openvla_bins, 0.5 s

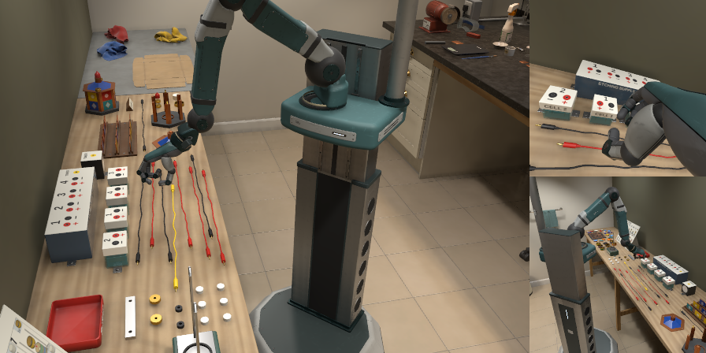R -317 29 1512, -11 98 18, -98 -14 14, 9, tips 18 30 106, 18 65 108, 6 43 74. Base. Camera 947, 1 -86 -50

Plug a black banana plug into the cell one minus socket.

152 216 113 146 88 98 25 128 128 128 128 128 128 128 128 128 128 128 128
